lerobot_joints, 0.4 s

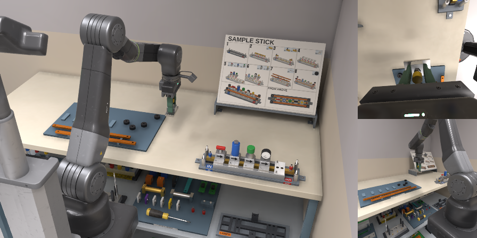R joints 8 34 78 0 68 82, 564 -136 143, 0 0 -100, -100 0 0, 29. Torso joints 466. Base. Camera -699 -518 933, 81 23 -54, 26 -96 -1
{"j1.pos": 8.0, "j2.pos": 34.3, "j3.pos": 77.8, "j4.pos": 0.3, "j5.pos": 67.6, "j6.pos": 82.2, "grip.pos": 27, "t1.pos": 465.7, "forward.pos": 0.0, "left.pos": 0.0, "turn_left.pos": 0.0}

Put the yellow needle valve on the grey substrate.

{"j1.pos": 21.2, "j2.pos": 34.8, "j3.pos": 75.0, "j4.pos": 0.0, "j5.pos": 69.9, "j6.pos": 69.1, "grip.pos": 17, "t1.pos": 465.7, "forward.pos": 0.0, "left.pos": 0.0, "turn_left.pos": 0.0}
